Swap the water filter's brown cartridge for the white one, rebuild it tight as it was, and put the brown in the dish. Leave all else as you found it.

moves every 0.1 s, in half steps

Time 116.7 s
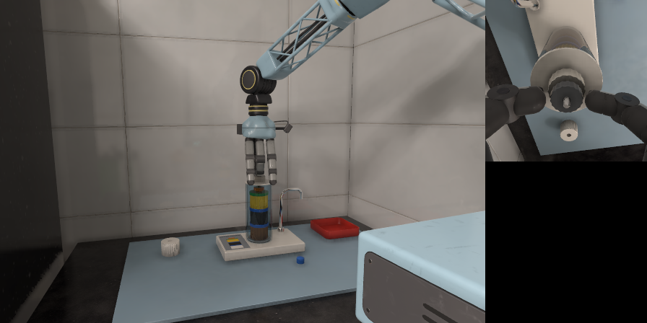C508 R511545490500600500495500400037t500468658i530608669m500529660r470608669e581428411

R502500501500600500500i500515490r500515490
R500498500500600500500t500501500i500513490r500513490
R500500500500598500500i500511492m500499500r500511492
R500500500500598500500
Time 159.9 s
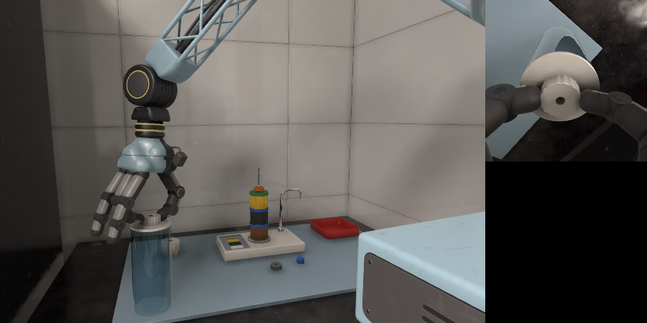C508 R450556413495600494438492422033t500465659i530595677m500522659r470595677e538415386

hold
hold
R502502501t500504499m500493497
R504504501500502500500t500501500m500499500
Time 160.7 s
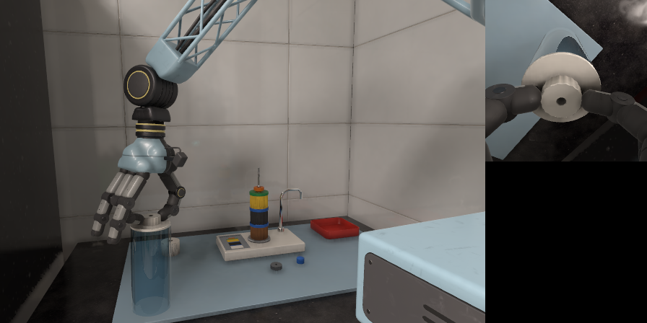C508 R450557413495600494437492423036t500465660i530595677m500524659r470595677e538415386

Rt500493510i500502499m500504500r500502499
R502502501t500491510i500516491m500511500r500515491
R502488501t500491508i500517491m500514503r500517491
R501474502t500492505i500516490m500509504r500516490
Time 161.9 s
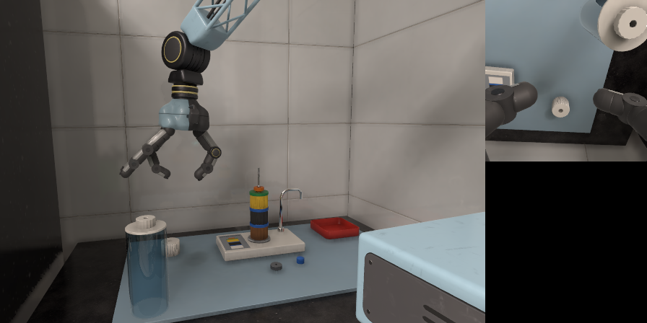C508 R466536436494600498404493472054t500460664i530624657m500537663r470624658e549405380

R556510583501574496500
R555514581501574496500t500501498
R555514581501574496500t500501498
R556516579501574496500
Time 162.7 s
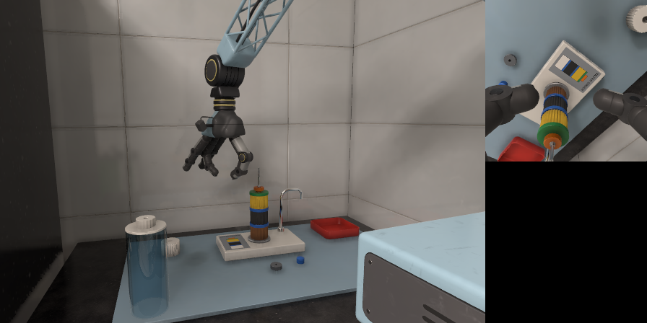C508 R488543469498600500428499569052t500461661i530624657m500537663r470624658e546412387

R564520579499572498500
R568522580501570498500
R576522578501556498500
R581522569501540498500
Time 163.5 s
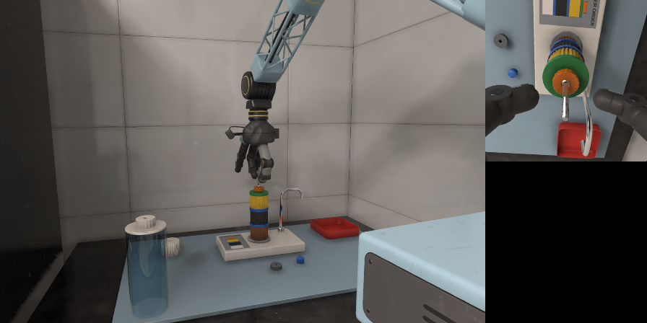C508 R511549490500600500472500596052t500461661i530624657m500537663r470624658e549421398

hold
R500500500
hold
R501508498t500503497m500496497
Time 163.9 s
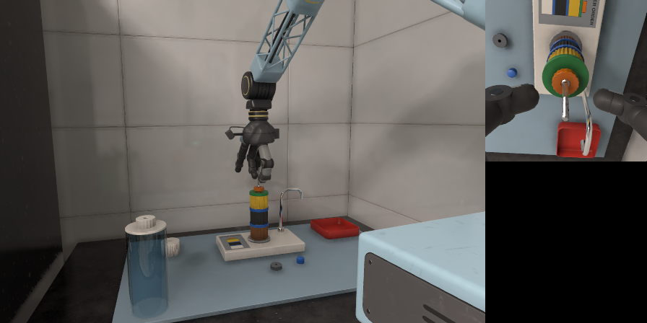C508 R511549490500600500472500596052t500461661i530624657m500537663r470624658e549421397

R500526500t500506497m500493497
R502540501t500509498m500490498
R502546501t500510499m500489499
R500536500m500489500
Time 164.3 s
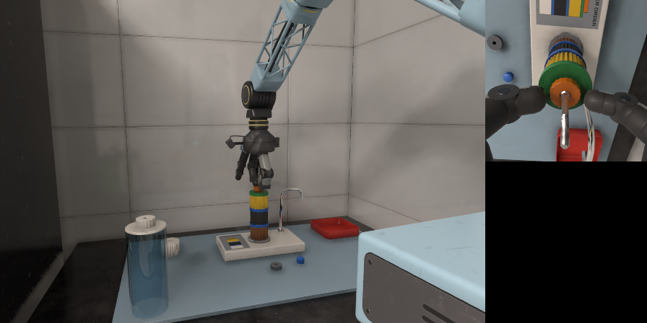C508 R512557490500600500472500596032t500470657i530624657m500526660r470624658e548424400

Rt500506500m500493500
Rt500500501m500501500
Rt500505498i500497503m500489494r500499500
Rt500513493i500493506m500477486r500496503
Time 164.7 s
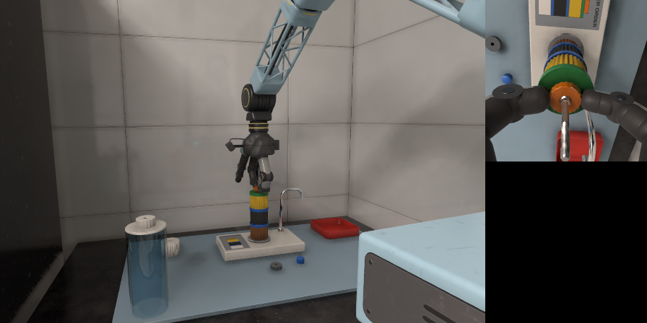C508 R511558490500600500472500596027t500473657i530623658m500523660r470621660e548425400

Rt500519490m500468480r500493506
R501500498500498500500i500492506m500470482r500493506
R501500498500494500500t500519491i500492506m500469482r500494504
R502498501500486500500i500492506r500495504
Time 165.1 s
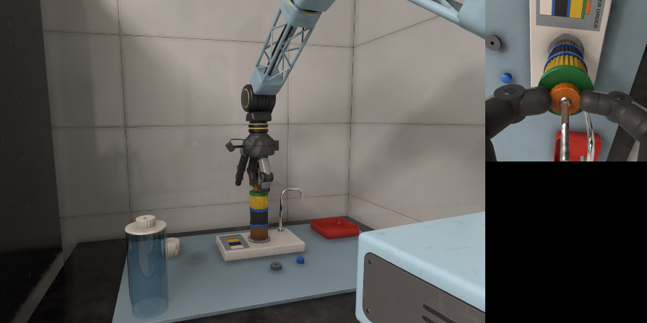C508 R511558490500600500469500595024t500474657i530614666m500522659r470611668e548425401

R502498501500476500500i500492505r500495503
R502500501500470500500i500492505r500494504
R502500501500468500500i500492505r500495503
R502500501500468500500i500492505r500495503
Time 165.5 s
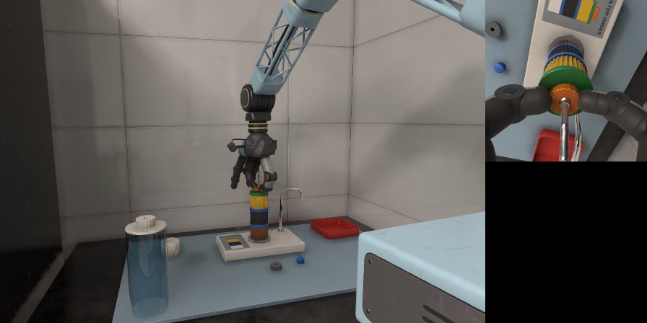C508 R511558490500600500452500588023t500475657i530605671m500521659r470606671e550425401

R504500501500468500500i500493504
R502500501500468500500
R502500501500468500500r500497501
R502502499500468500500
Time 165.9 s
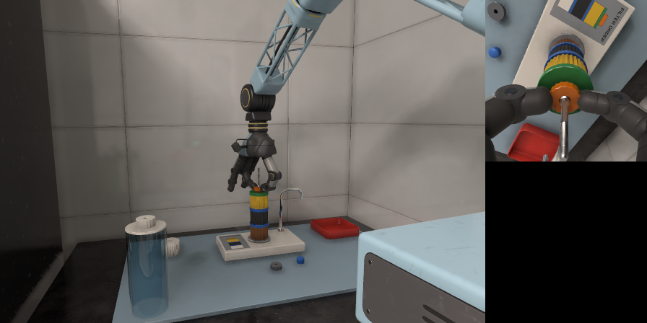C508 R511558490501600499433501574022t500475657i530599675m500521659r470602673e552425403

R502502499502466501500i500498501r500497501
R502500501502472501500r500496502
Rr500495502
hold
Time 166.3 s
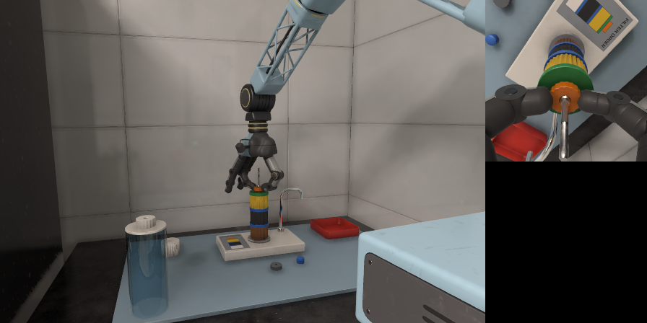C508 R511558490501600500423501564022t500475657i530597676m500521659r470597675e554425403

R502502499499498502500
hold
hold
R500500500500490500500
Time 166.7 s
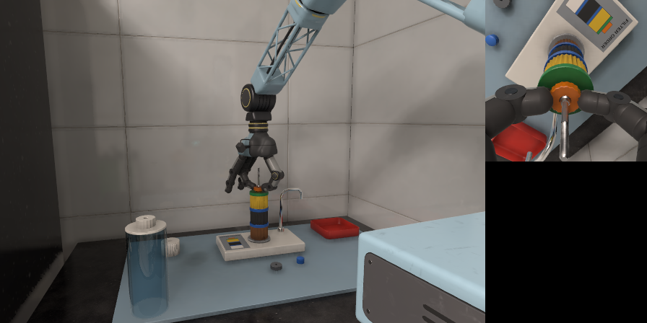C508 R511558490500600500422500563022t500475656i530597676m500521659r470595676e555425403

R500500500502480501500
R502502501502474501500
R502502501502474501500
R502502501500474500500
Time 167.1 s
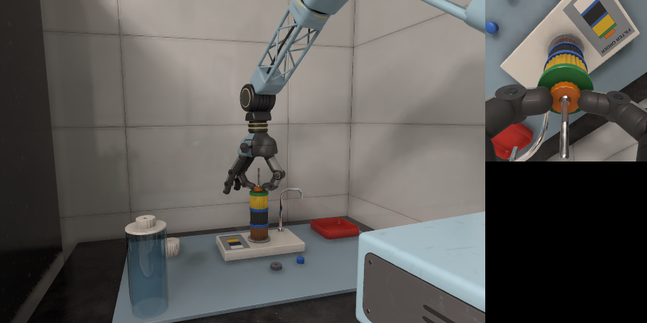C508 R511558490501600500414500551022t500475657i530597676m500521659r470595676e556425404

R502502501499474502500
R502502501499476502500
R502502501499476502500
hold
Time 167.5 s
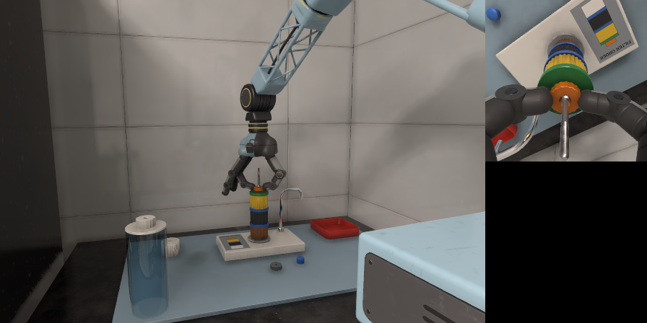C508 R511558490500600500406500533022t500475656i530597676m500521659r470595676e558426405

R502502501500494500500
hold
hold
R500500500500500500500
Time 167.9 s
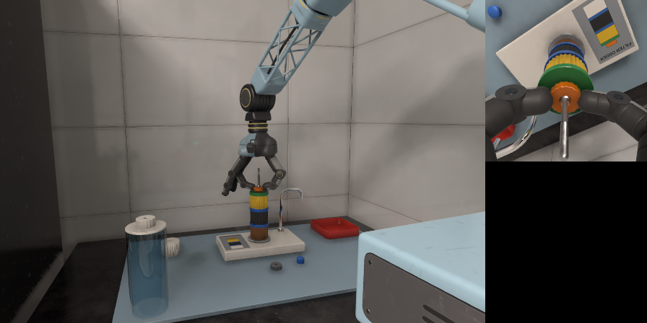C508 R511558490501600500405501532022t500475657i530597676m500521659r470595676e558426405

hold
hold
hold
R500500500500500500500
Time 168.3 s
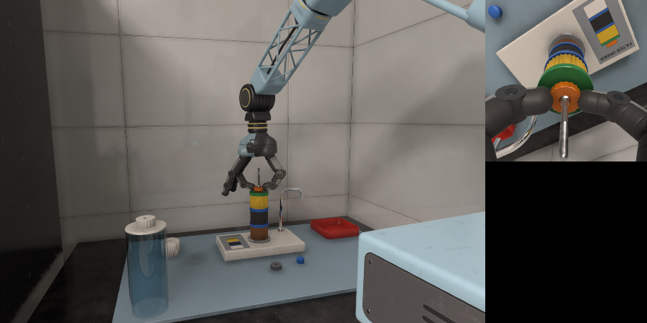C508 R511558490501600500405501532022t500475657i530597676m500521659r470595676e558426405

hold
hold
hold
R500500500499498502500t500514492i500499500m500475486r500499500
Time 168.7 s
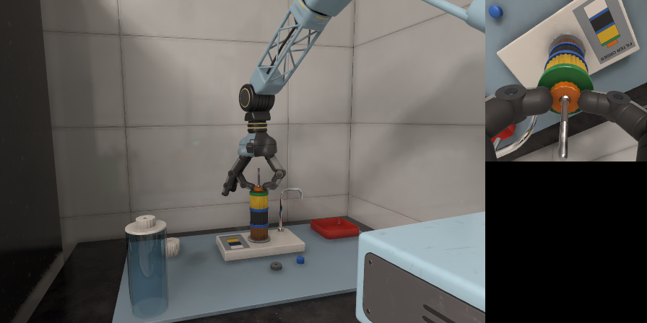C508 R511558490502600500405502532022t500475657i530597676m500521659r470595676e557426405

R502500501501488502500t500508496m500485494
R502502501501470502500t500501500i500501500m500499500r500501500
R502502501499440502500t500501500i500501500r500501500
R502504501499416502500t500501500
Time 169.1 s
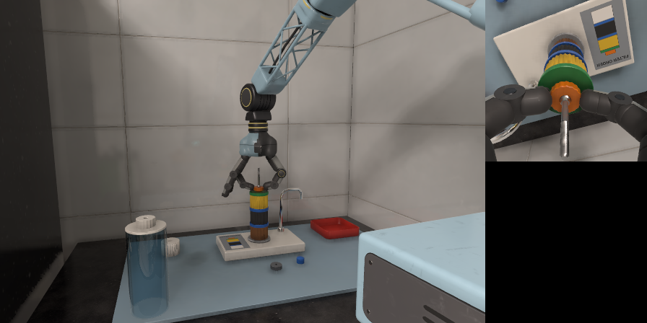C508 R511558490500600500401500512025t500474657i530598676m500522660r470596676e560426406

R502502501499402502500t500500501i500506497m500499500r500508496
R500502500500398500500t500503500i500525483m500495498r500527483
R500502500500396500500t500506498i500518488m500490496r500520488
R500502500500398500500t500510496i500505496m500484493r500505497
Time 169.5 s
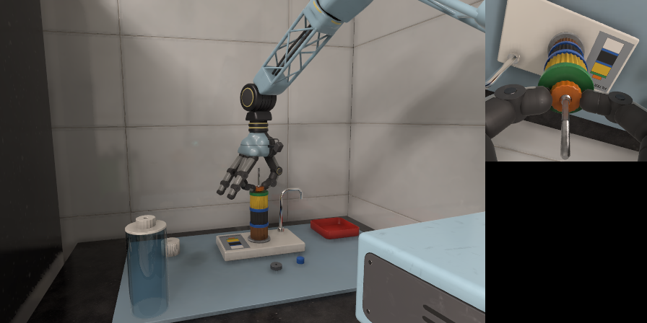C508 R511558490500600500421500439024t500475657i530616664m500522660r470616664e568428409

R502502501500398500500i500493505r500493505
R502502501500398500500i500492505r500492505
R502502501500400500500t500508497i500492505m500486494r500492505
R502502501500400500500i500492505r500492505
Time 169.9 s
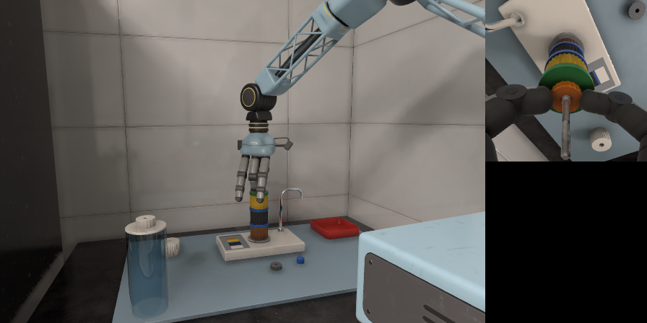C508 R511558490500600500480500402023t500476657i530606670m500522660r470606670e576431413

R502502501500400500500i500492505m500487494r500492505
R502502501500400500500t500507497i500492504m500487495r500493504
R502502501498402499500i500495502m500488495r500496502
R502502501498410499500i500497501
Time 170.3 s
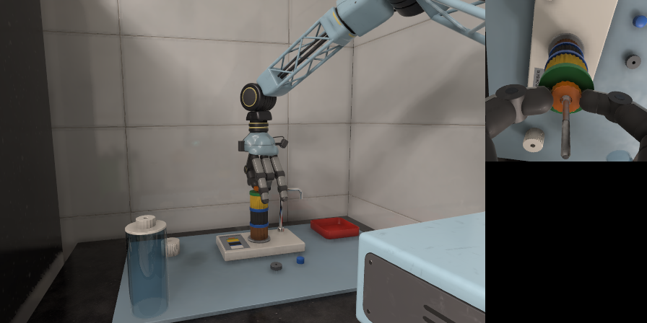C508 R511558490500600500547500412024t500476657i530597675m500522660r470599675e583435416

R502502501500444500500t500506497i500497501r500498500
R502502501r500498501
R502502501500498500500m500489496r500497501
Rr500497501
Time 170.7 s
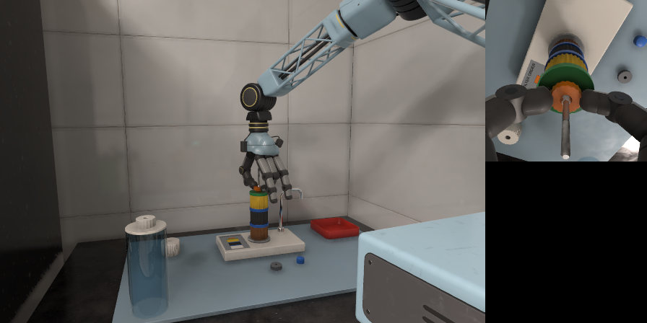C508 R512558490500600500561500421024t500475657i530595676m500522660r470596676e585437417

Rt500506498m500490496
Rt500503499m500495498r500501500
R502502501500504500500t500499500m500499500
R502502501500506500500m500501500r500502499
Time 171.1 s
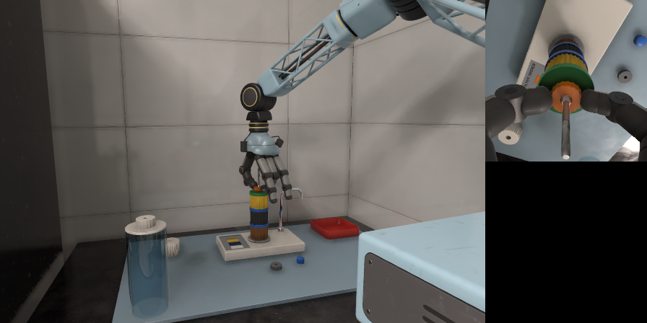C508 R512558490500600500561500421025t500475657i530595676m500523660r470596676e585437417

R502502501500508500500t500499500
R500502500498516499500t500499500m500501500
R500502500498528499500t500498500m500501500
R500502500500552500500t500495500m500504500
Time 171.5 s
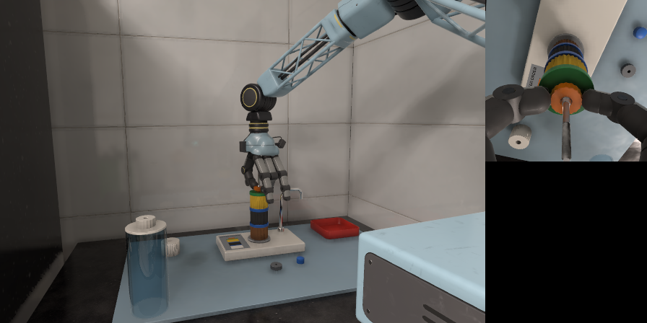C508 R512558490500600500549500413029t500473657i530595676m500525660r470597675e584436417

R500500500500578500500t500495500m500505500
R500500500500594500500
R498498499500598500500t500499500i500513493m500502499r500512494
R500500500500598500500i500517491r500520488
